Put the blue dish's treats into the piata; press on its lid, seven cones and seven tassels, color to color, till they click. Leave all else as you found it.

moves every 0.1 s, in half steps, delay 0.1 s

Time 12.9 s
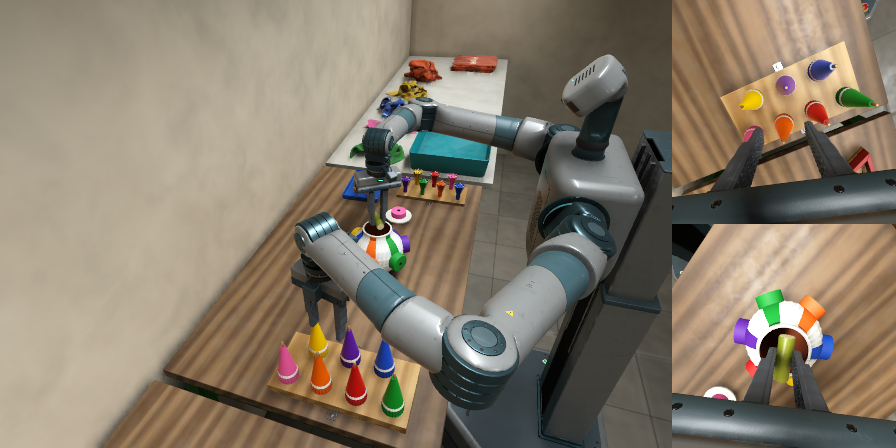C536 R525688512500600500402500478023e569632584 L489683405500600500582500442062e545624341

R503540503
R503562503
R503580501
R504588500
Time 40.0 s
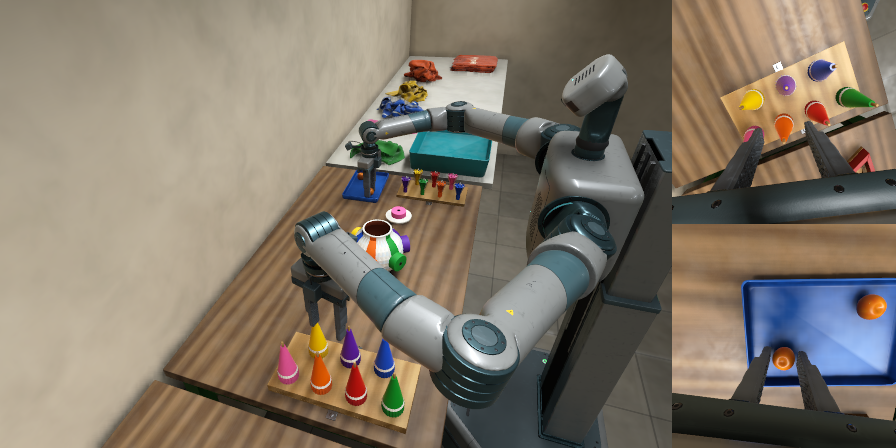C536 R526730619500600500546500589036e611653624 L489683405500600500582500442062e545624341

R502498499500500500497
R502498499
R502498499500500500497
hold
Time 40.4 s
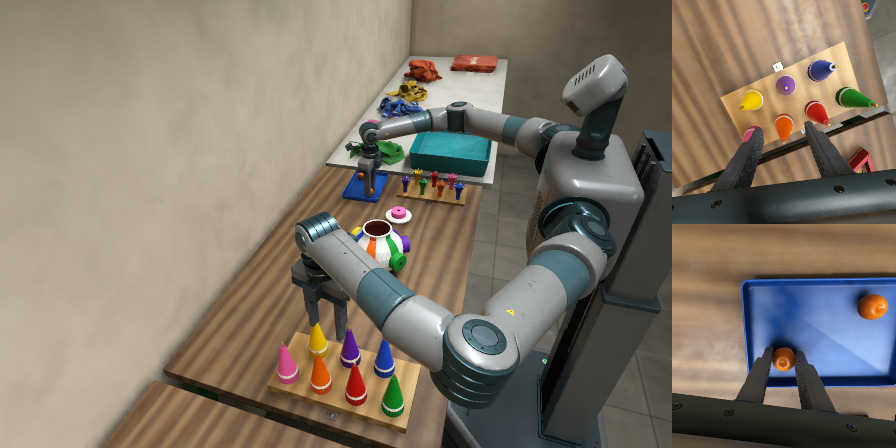C536 R526730619500600500546500589033e611653624 L489683405500600500582500442062e545624341

R502496499
R502486499500500500497
R501468497
R501432487
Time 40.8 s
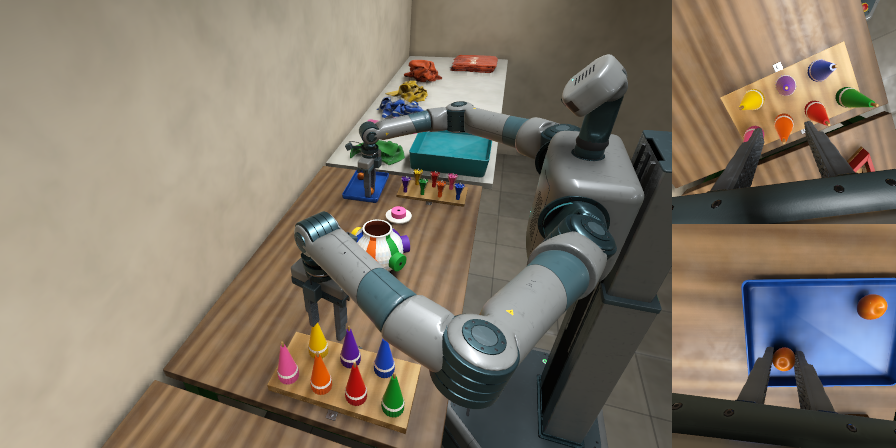C536 R526729619500600500546500589031e611653624 L489683405500600500582500442062e545624341

R501400470
R503390433
R502398397
R501418365
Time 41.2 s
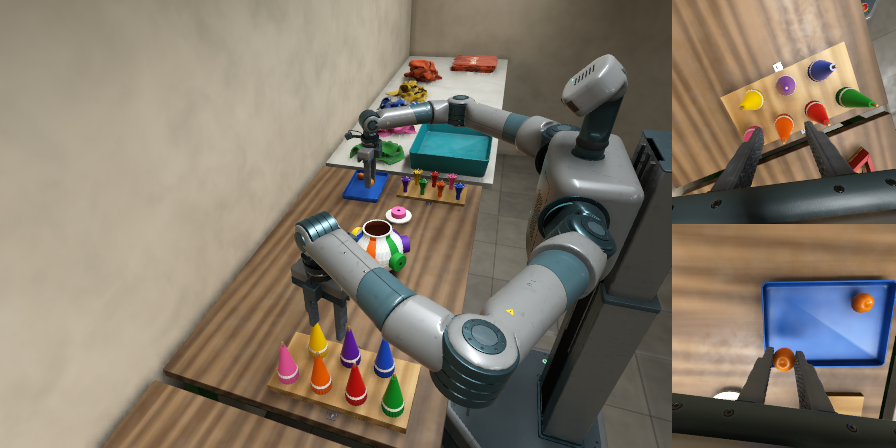C536 R526712610500600500546500589031e610645624 L489683405500600500582500442062e545624341

R499436349
R501448342e446476469
R499452338
R501452337
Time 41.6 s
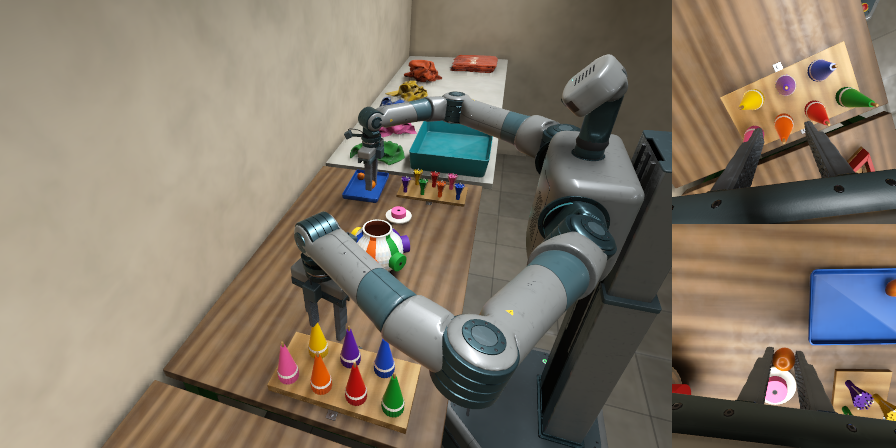C536 R525702584500600501547500589031e603641620 L489683405500600500582500442062e545624341

R501454335
R501452337
R501452337
R500456340
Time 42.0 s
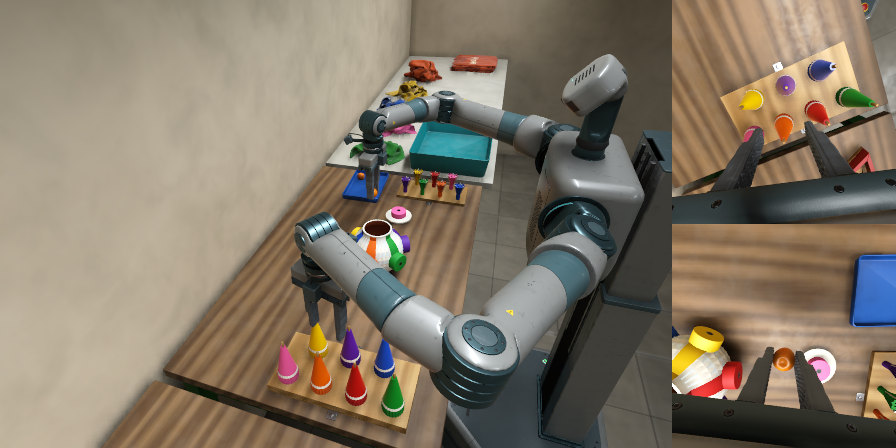C536 R525696561500600501546500589031e594638613 L489683405500600500582500442062e545624341

R502460344
R502468350e425478419
R501476359e427480414
R502486369e434484416
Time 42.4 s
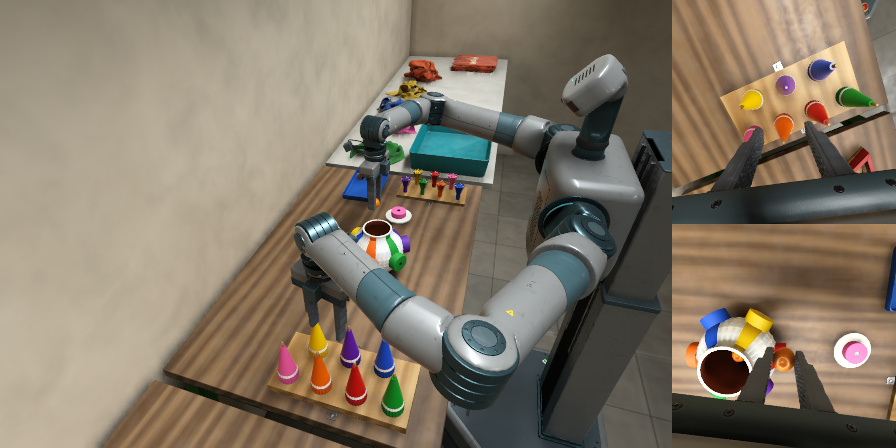C536 R525690535500600501547499589031e580634601 L489683405500600500582500442062e545624341

R501494382
R502500403
R501502429
R504500458
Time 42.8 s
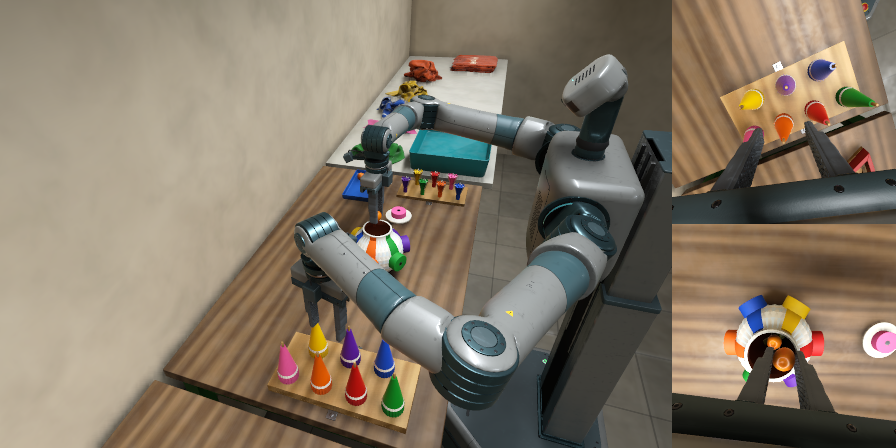C536 R525689514500600501546499589031e569632586 L489683405500600500582500442062e545624341

hold
hold
R502498499
hold
hold
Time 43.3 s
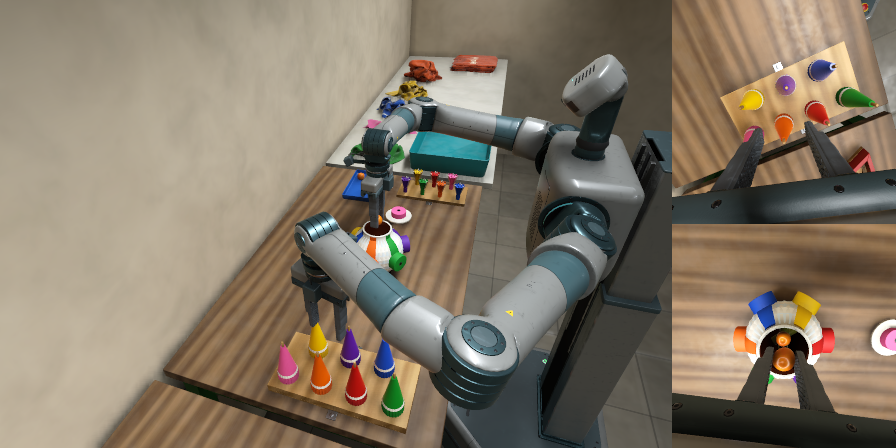C536 R525689512500600500546500589031e568632584 L489683405500600500582500442062e545624341

R503506501
R503518501
R503542501
R503562501
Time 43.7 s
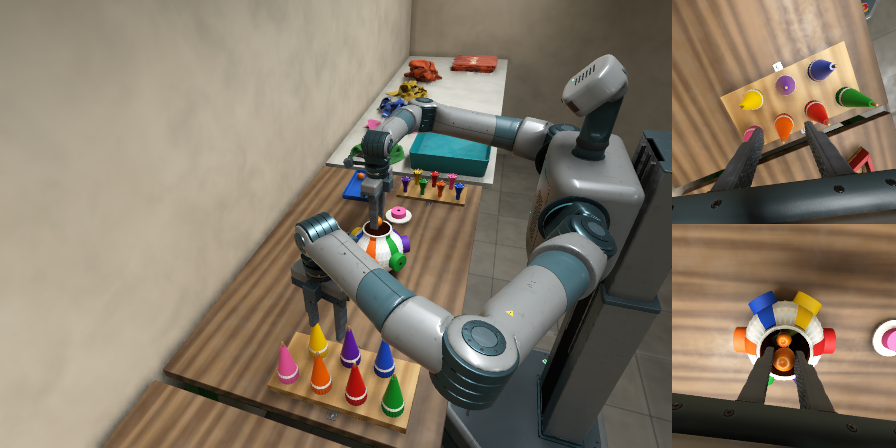C536 R525692512500600500546500589031e568634584 L489683405500600500582500442062e545624341

R503578501
R503584501
R503586501
R503580501
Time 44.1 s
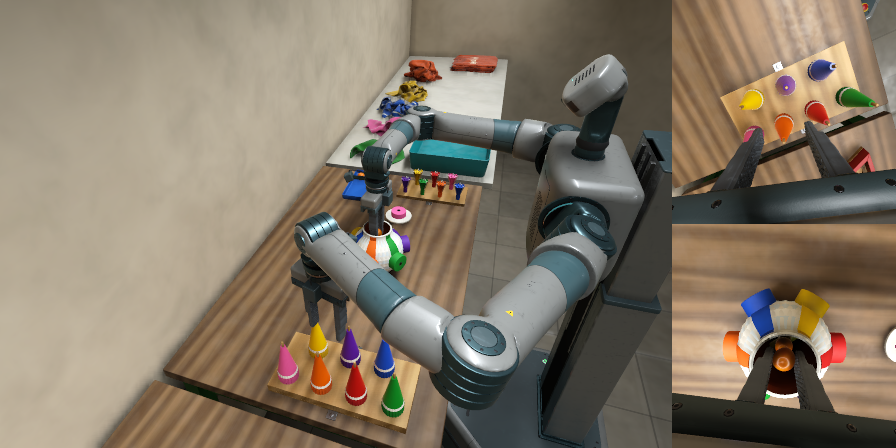C536 R524704512500600500546500589031e568640584 L489683405500600500582500442062e545624341

R503566501
R504550500
R505538502500500500508
R503534503500500500510
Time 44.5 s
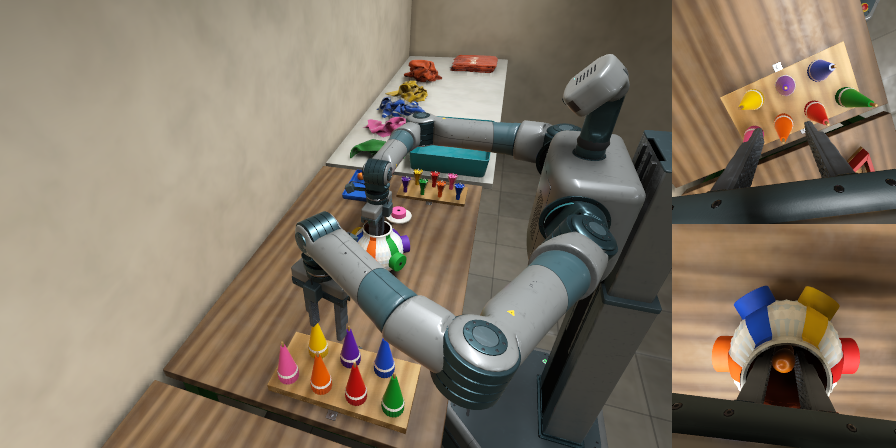C536 R524712512499600500546500589032e568646584 L489683405500600500582500442062e545624341

R501524504500500500506
R502508499500500500500
hold
hold
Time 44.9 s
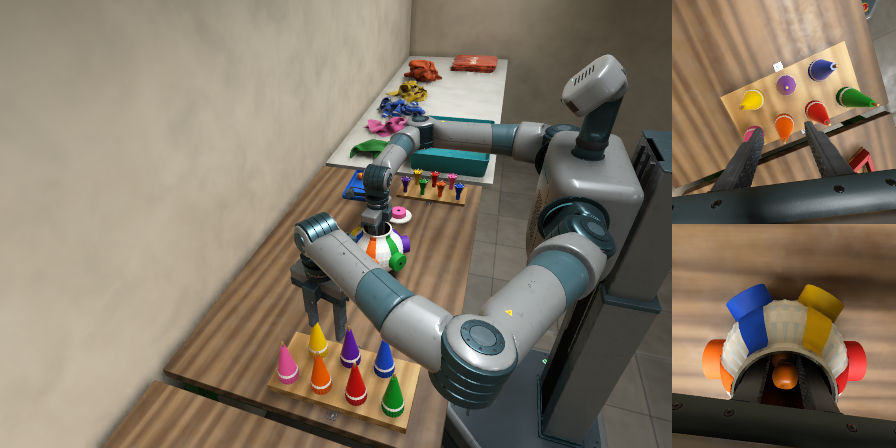C536 R524716512500600500547500589038e569648584 L489683405500600500582500442062e545624341

hold
hold
hold
hold
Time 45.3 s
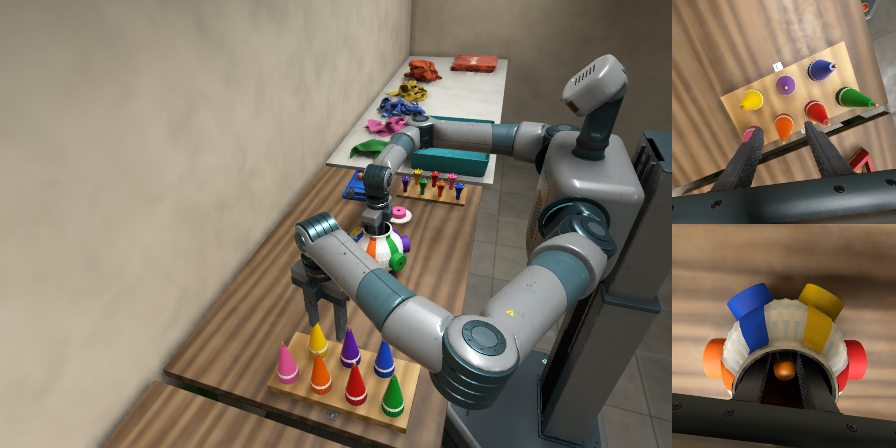C536 R525716512500600500547500589038e569648584 L489683405500600500582500442062e545624341

hold
hold
hold
R503498503
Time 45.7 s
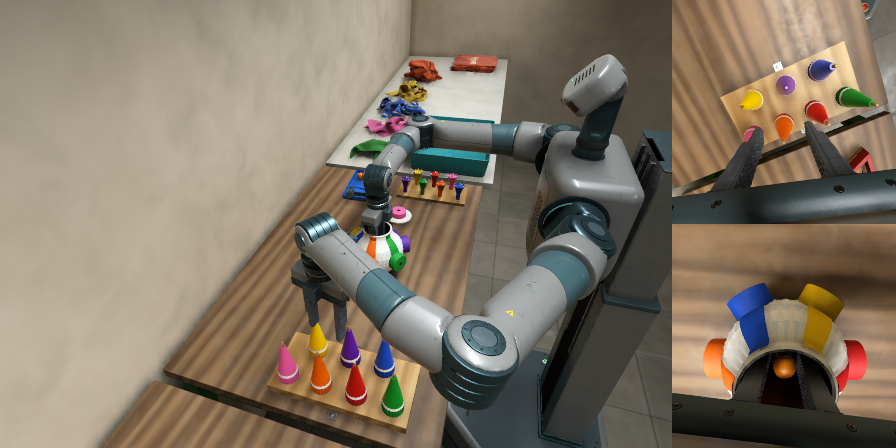C536 R525716512500600500547500589038e569648584 L489683405500600500582500442062e545624341

hold
hold
hold
hold
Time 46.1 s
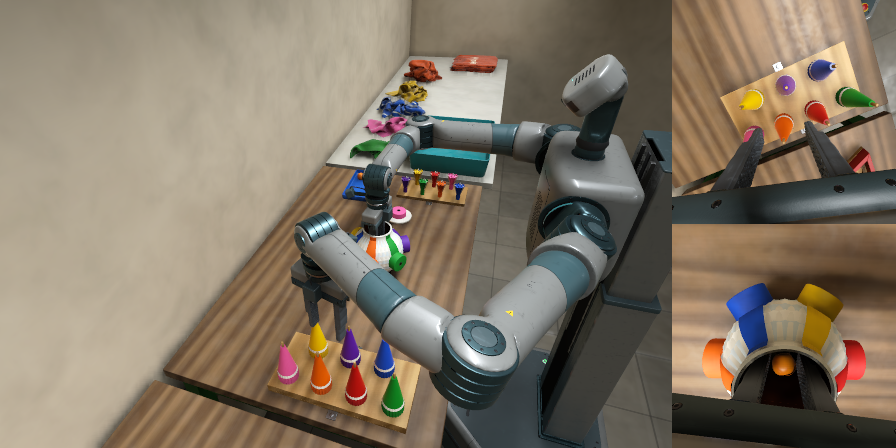C536 R525716512500600500547500589038e569648585 L489683405500600500582500442062e545624341

hold
hold
hold
R503478501
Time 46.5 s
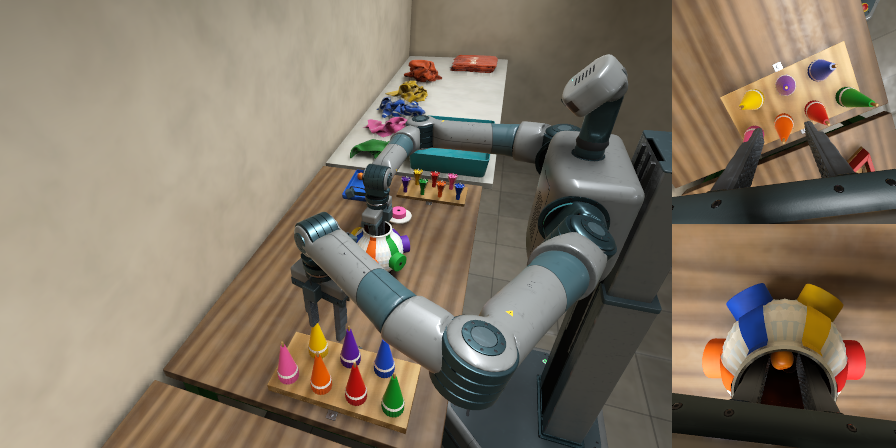C536 R525716512500600500547500589038e569648585 L489683405500600500582500442062e545624341

R503454501
R503420501
R503396501
R503380503
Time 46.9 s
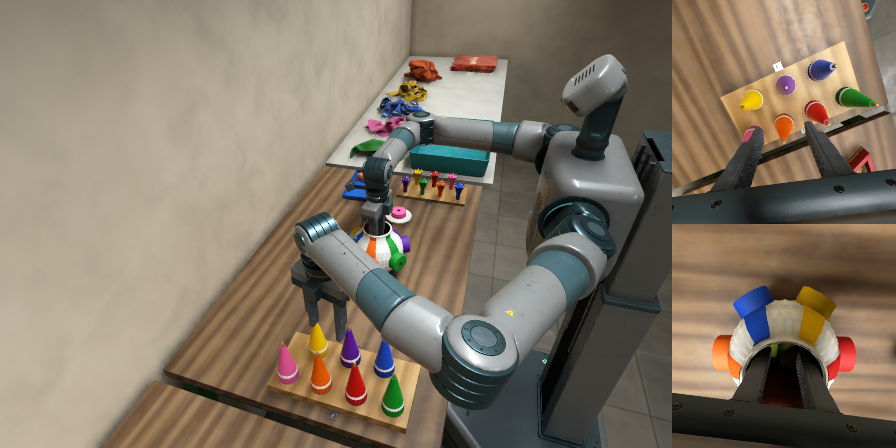C536 R525708512500600500547500588038e569645585 L489683405500600500582500442062e545624341

R503376507
R502384529
R500398558500500500507
R500434596
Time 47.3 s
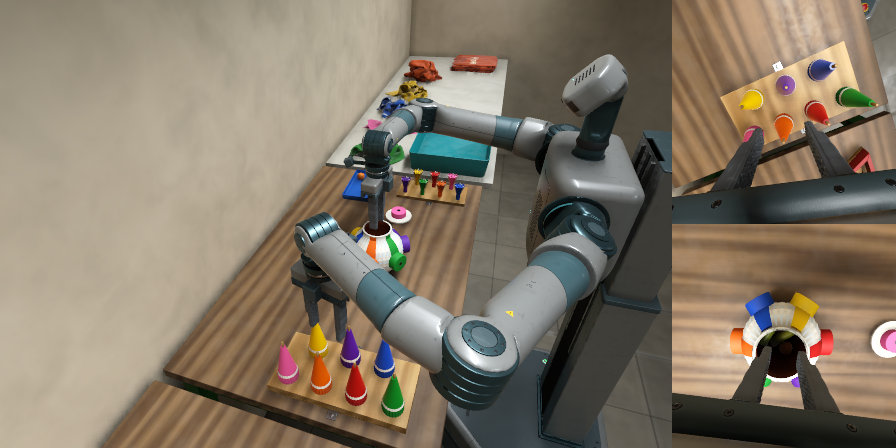C536 R525689514500600500547500588039e569633585 L489683405500600500582500442062e545624341

R498470627501500502500
R498500648
R496518655503500501500
R497526657503500501500
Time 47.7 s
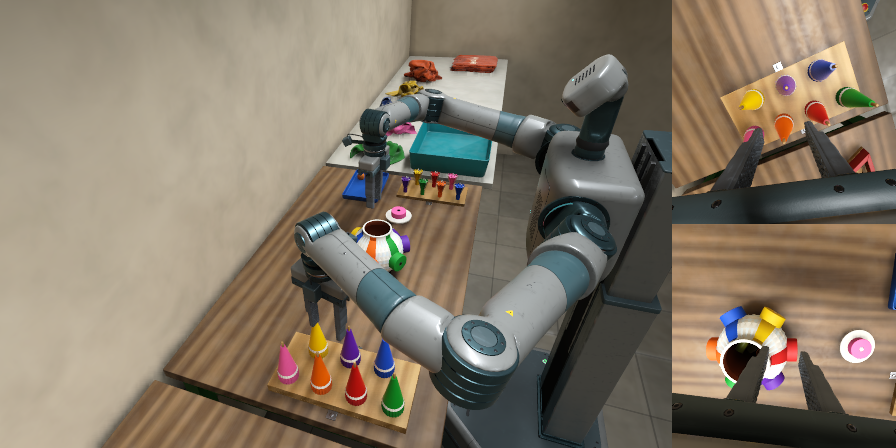C536 R524683535499600500546500589045e577630597 L489683405500600500582500442062e545624341

R497528657
R497528659503500501500
R497530659503500501500e567516558
R495530660503500503500
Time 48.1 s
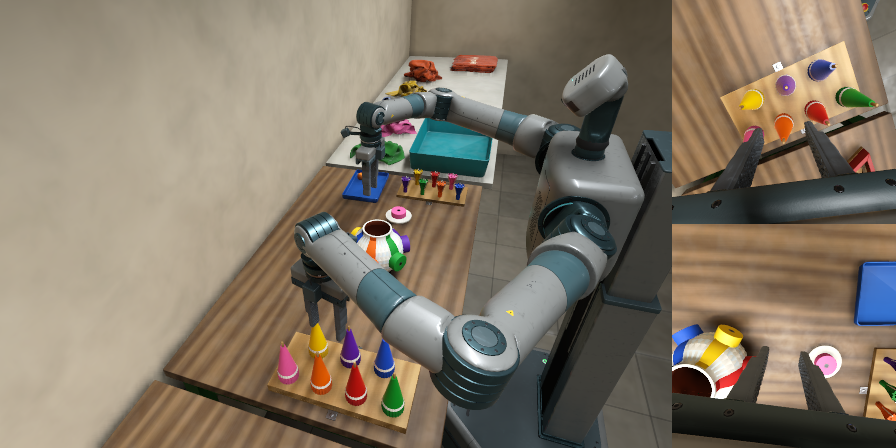C536 R522689564499600501546500589045e592634612 L489683405500600500582500442062e545624341

R495528660
R495528660
R497528659503500503500
R497530659
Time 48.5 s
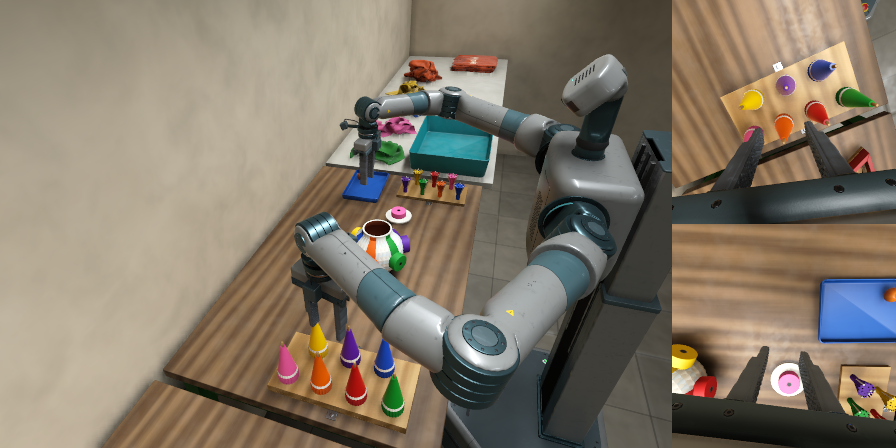C536 R521694590498600502546500589045e602637619 L489683405500600500582500442062e545624341

R497528659
R495528660503500503500
R497528657
R497530657
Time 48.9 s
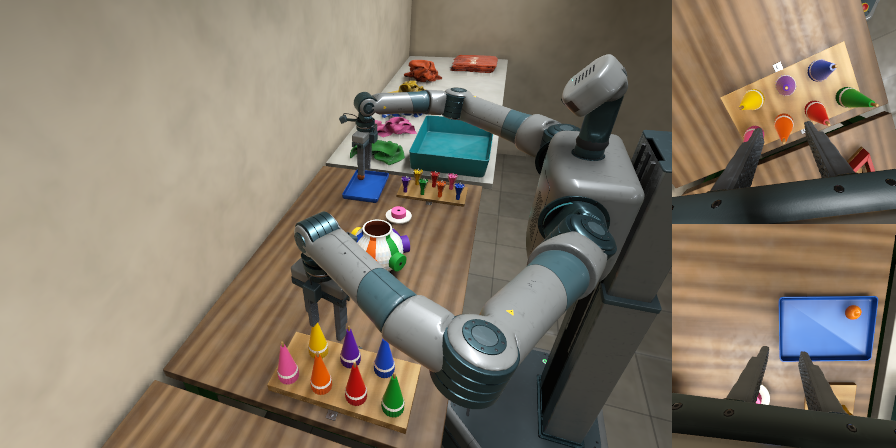C536 R520699616497600502546499589045e607639622 L489683405500600500582500442062e545624341

R496530655503500503500
R495530651
R495532643
R498534614503500503500
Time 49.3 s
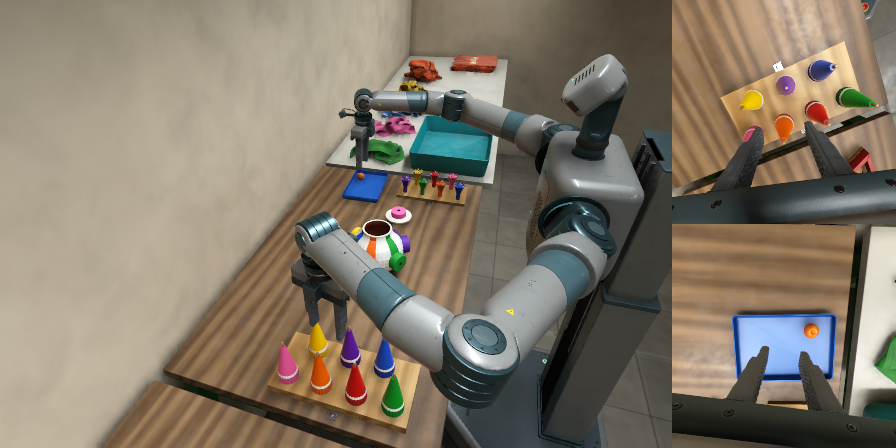C536 R519704642496600503546499589045e605641621 L489683405500600500582500442062e545624341

R498532582
R500522545
R499510522
hold
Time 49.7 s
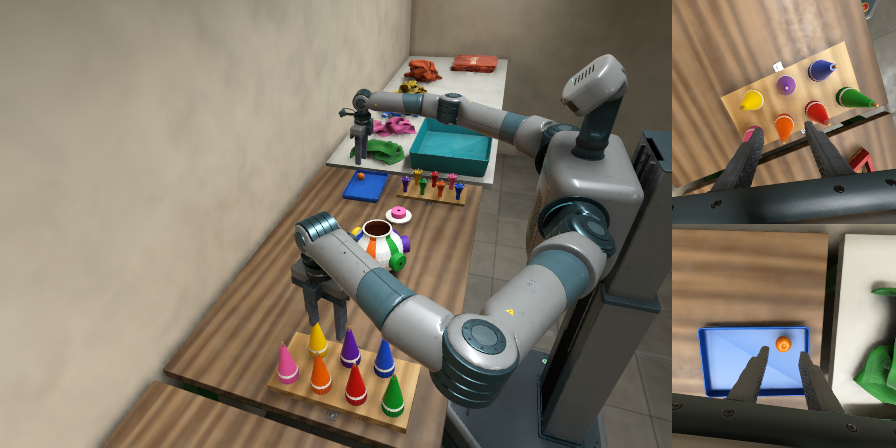C536 R519709652495600503546499589045e602643619 L489683405500600500582500442062e545624341

hold
hold
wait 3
R503498497
hold
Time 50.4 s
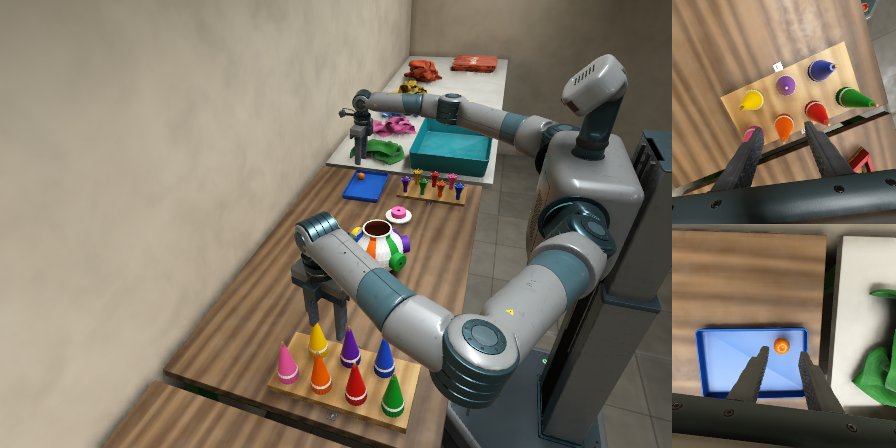C536 R518709653495600504546499589045e602643619 L489683405500600500582500442062e545624341

R503498497
hold
hold
R501516497
R501538497
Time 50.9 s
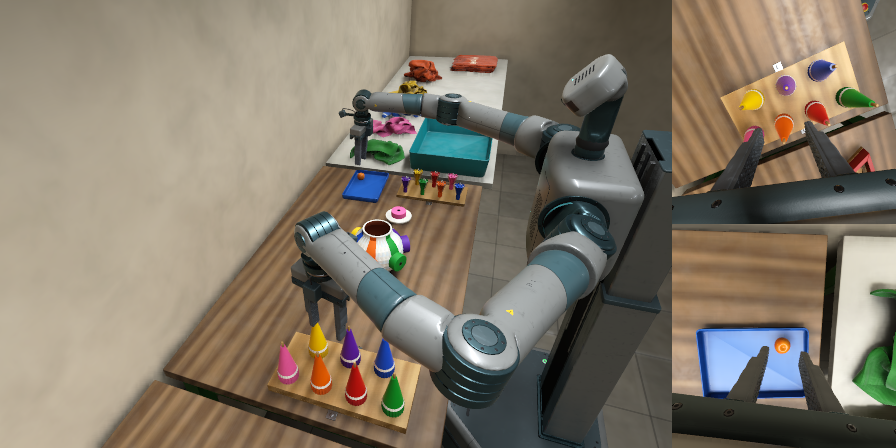C536 R518709652495600504546499589045e602643619 L489683405500600500582500442062e545624341

R503566497
R503584497
R503584497
R503574497500500500497
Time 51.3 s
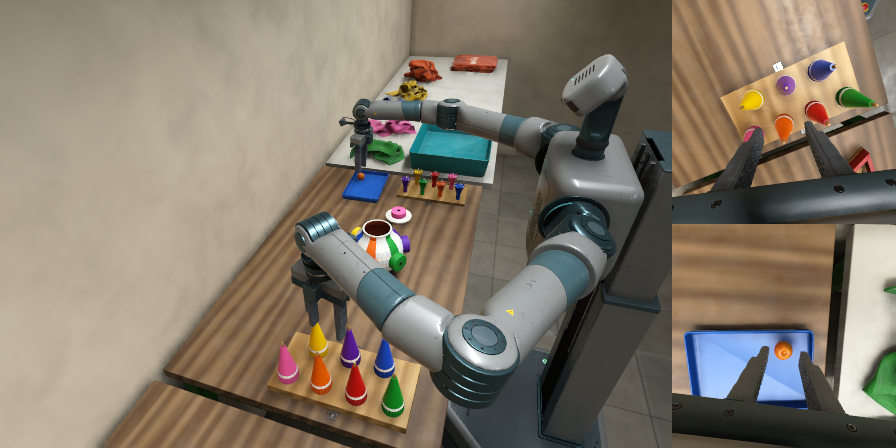C536 R518722652495600504546499589045e601649618 L489683405500600500582500442062e545624341

R502552499
R502534499500500500497
hold
R504506499500500500497
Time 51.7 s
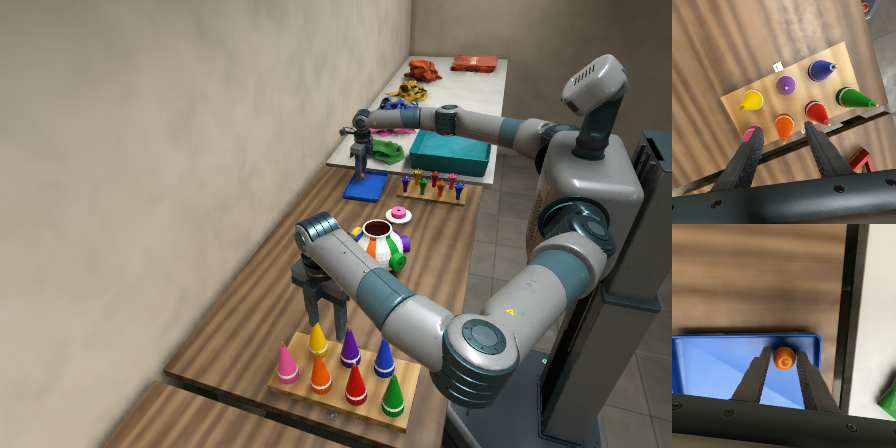C536 R518729652496600504546499589039e600653617 L489683405500600500582500442062e545624341

hold
R502498499500500500497
R502498499
R502498499500500500497
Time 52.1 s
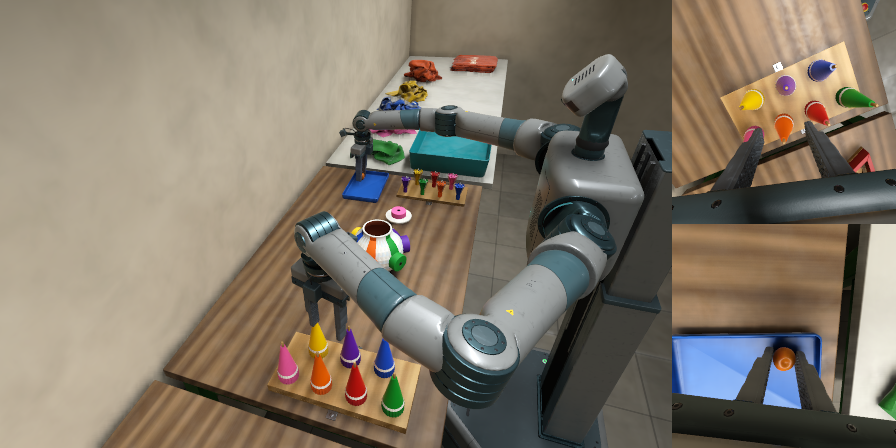C536 R518729652496600504546499589033e600653617 L489683405500600500582500442062e545624341

hold
R502498499500500500497
hold
R504496499
R504486499
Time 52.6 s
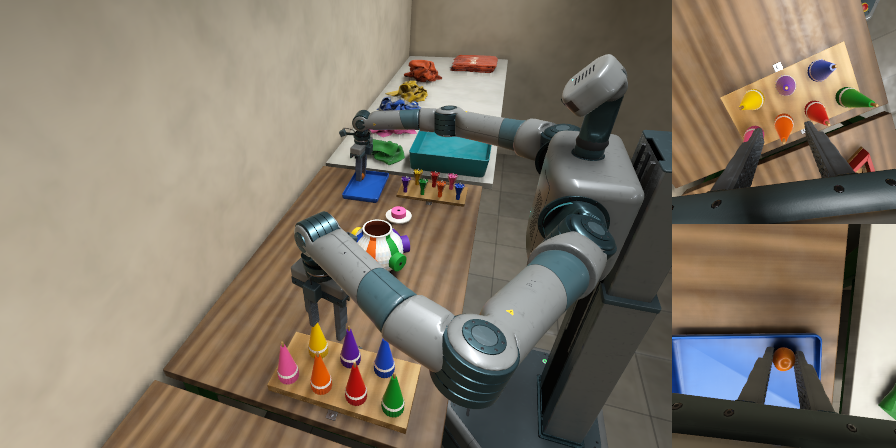C536 R518729652496600504546499589031e600653617 L489683405500600500582500442062e545624341

R503470497
R504436488
R504406471
R505396438
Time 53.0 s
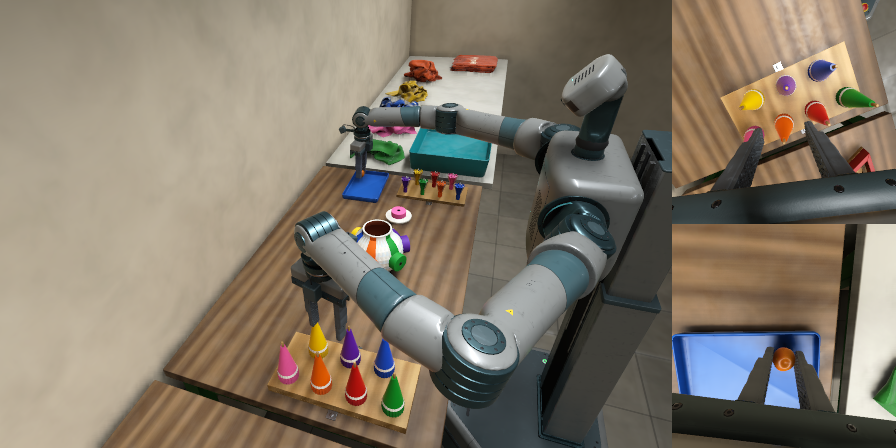C536 R518721650496600504546498589031e602649619 L489683405500600500582500442062e545624341

R507406404e522454519
R509428375497500499500
R511446357
R511460346497500497500
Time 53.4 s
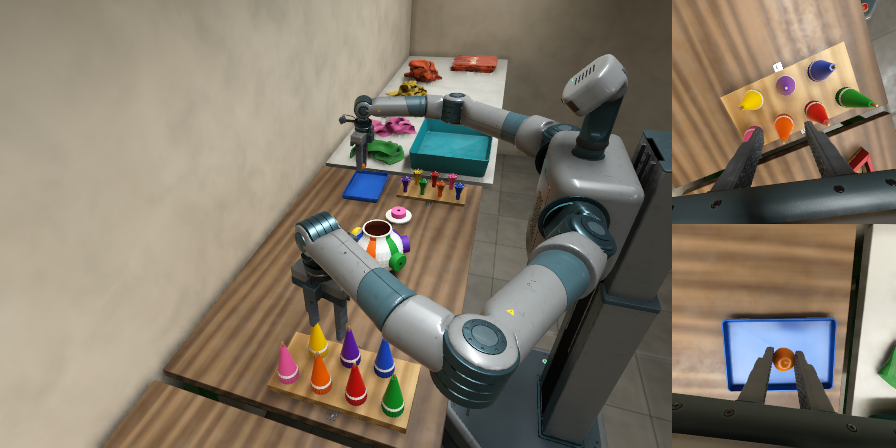C536 R519708632496600504546498589031e607643622 L489683405500600500582500442062e545624341

R512466342
R511468340497500497500
R511468340
R510468338497500497500
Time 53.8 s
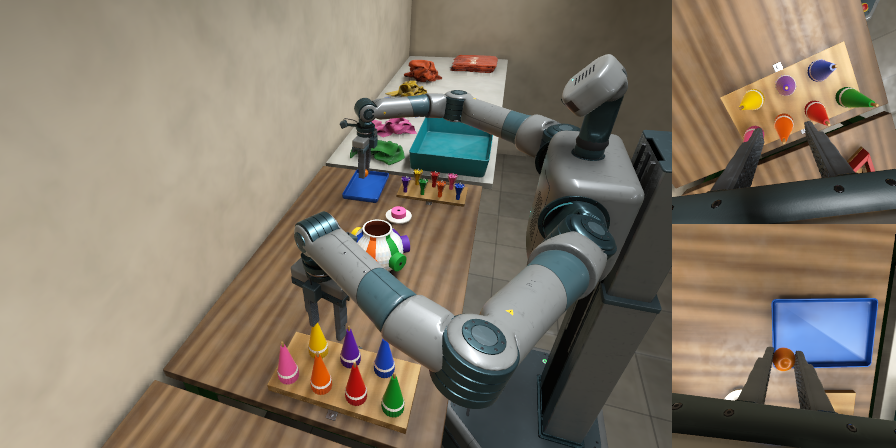C536 R520702607497600504546498589031e606641622 L489683405500600500582500442062e545624341

R509466341
R508466339495500498500
R509466341e442482460 Le497500503
R511468340497500497500
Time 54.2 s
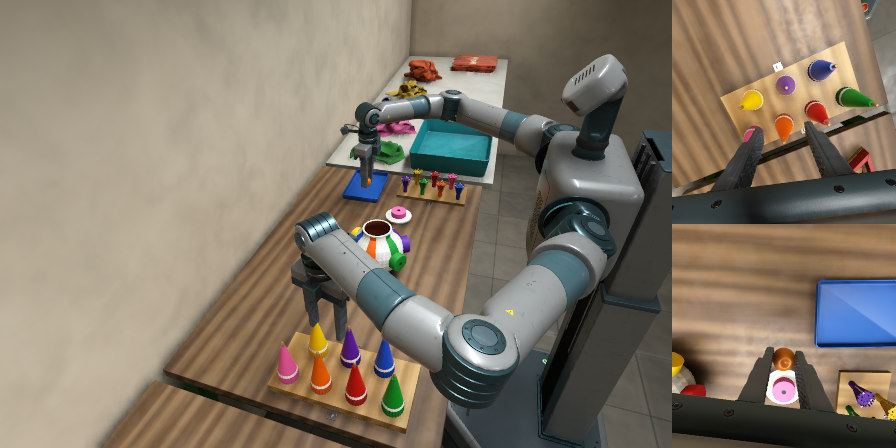C536 R521697580497600502546499589031e599639617 L489683405500600500582500442062e545624341

R512468342497500497500
R510468343
R510466345497500497500
R510470349
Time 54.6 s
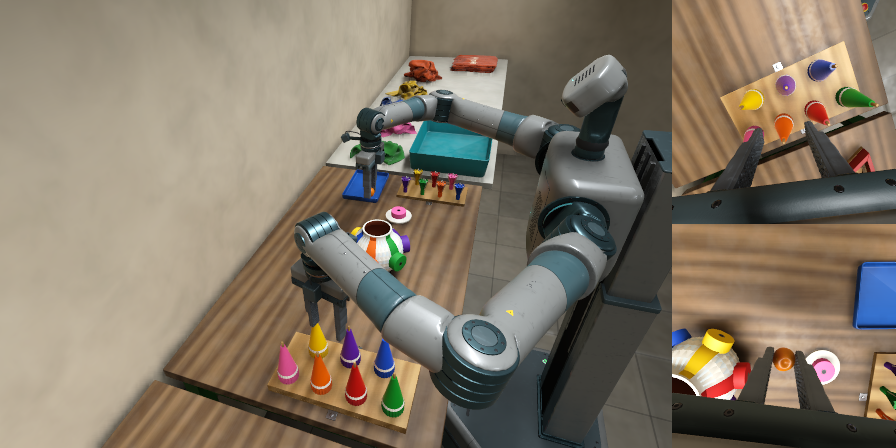C536 R523692554499600501546499589031e588636608 L489683405500600500582500442062e545624341

R511474351
R510480360
R511486368
R510492379497500499500
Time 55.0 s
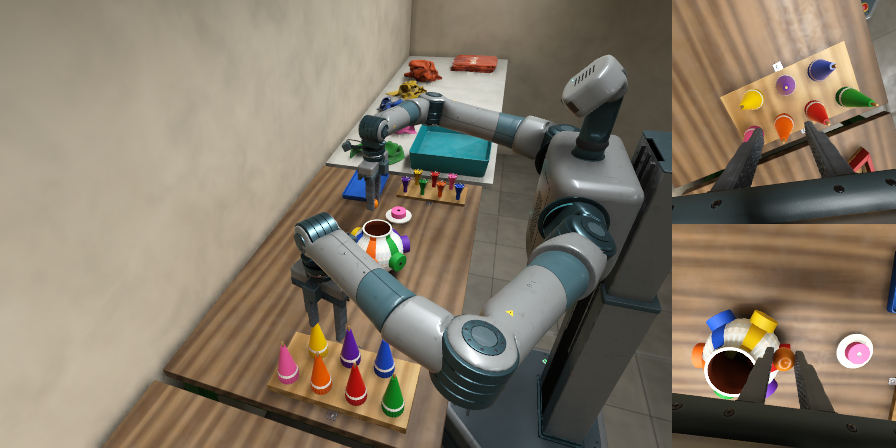C536 R524689530500600501546499589031e576633596 L489683405500600500582500442062e545624341

R508498390
R505502411
R505502432
R504502460
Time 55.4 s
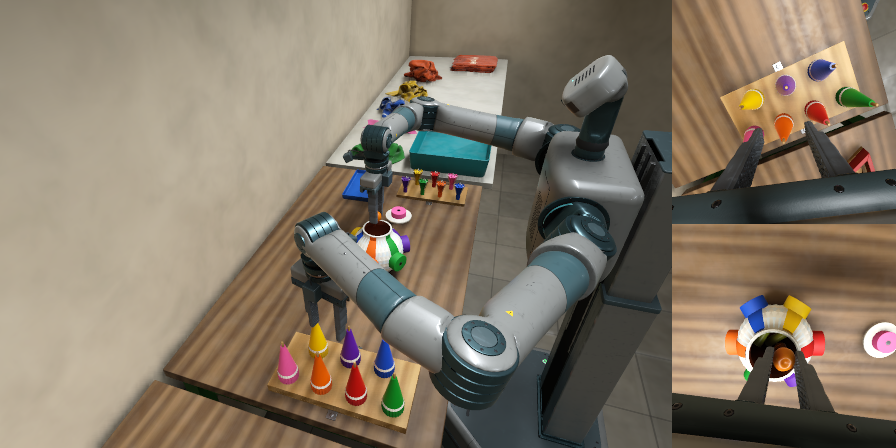C536 R524689515500600500546499589031e570633587 L489683405500600500582500442062e545624341

hold
hold
hold
hold
hold
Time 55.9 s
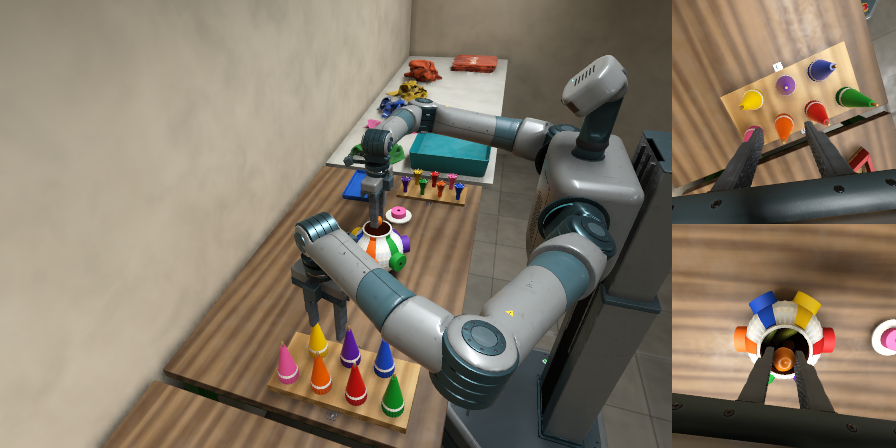C536 R525689512500600500546500589031e568633584 L489683405500600500582500442062e545624341

hold
hold
R503498503
hold
R503498503
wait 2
R503506501
R503518501
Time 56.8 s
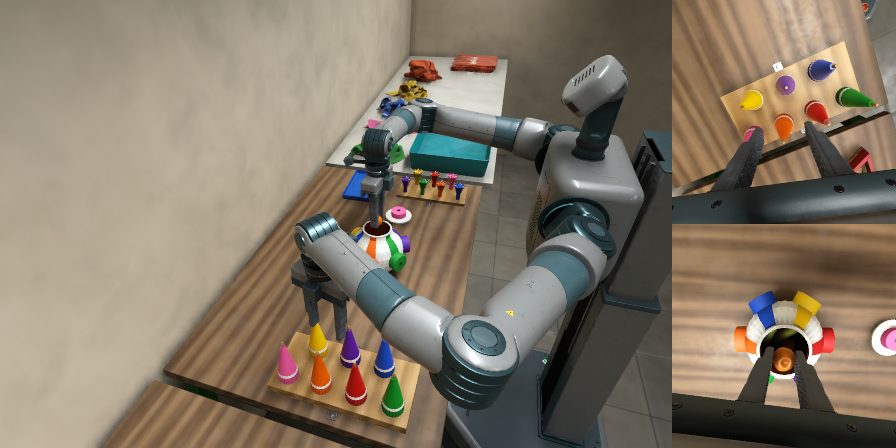C536 R525689512500600500546500589031e568633584 L489683405500600500582500442062e545624341

R503540501
R503560501
R503576503
R503584503
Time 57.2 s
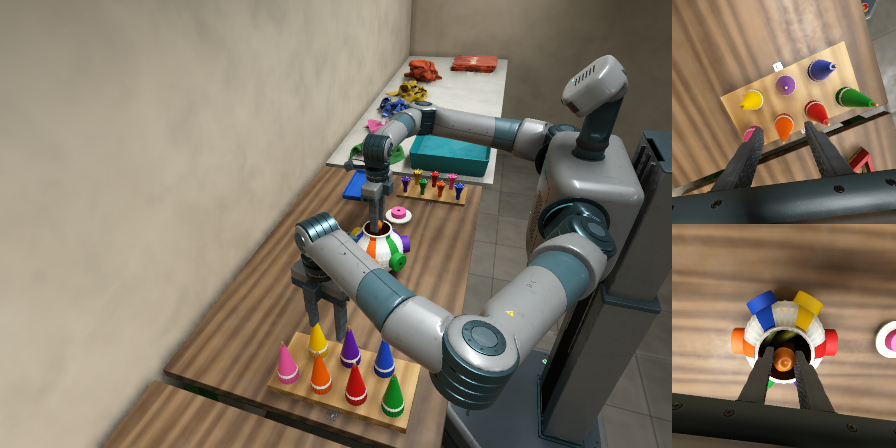C536 R525696512500600500546500589031e568638584 L489683405500600500582500442062e545624341

R503584501
R503580501
R502566499
R503548501
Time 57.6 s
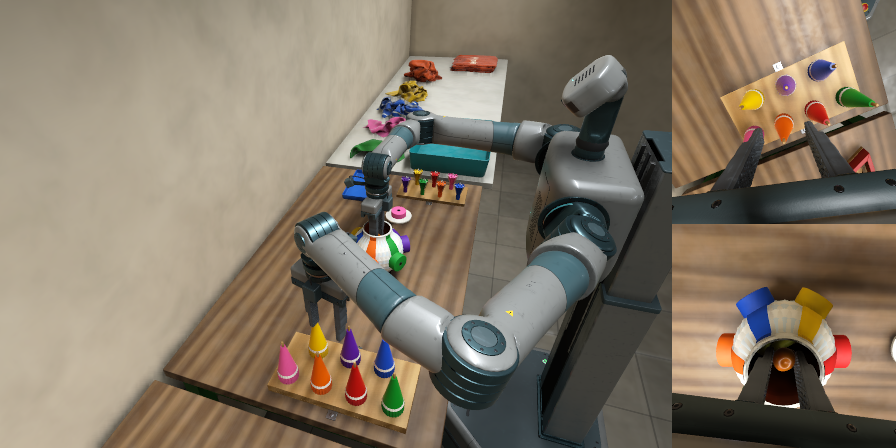C536 R525710512500600500546500589031e569647585 L489683405500600500582500442062e545624341

R504530500
R503514501501500502507
R503504501
hold
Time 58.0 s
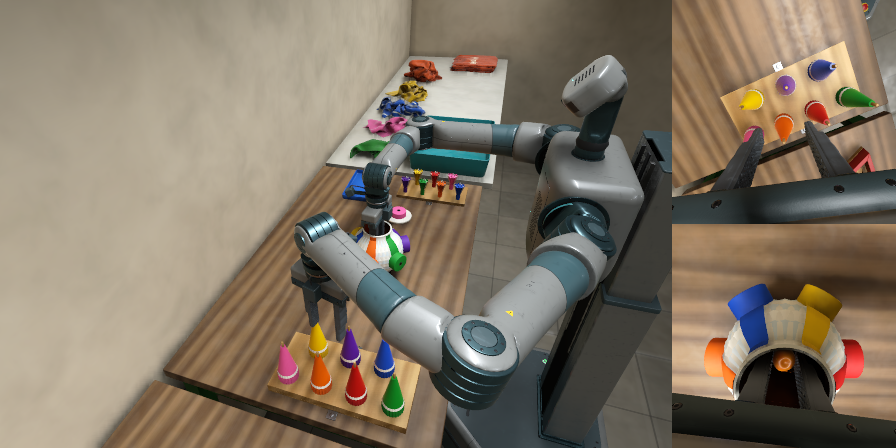C536 R525715512500600500546500589038e569649585 L489683405500600500582500442062e545624341

hold
hold
hold
hold
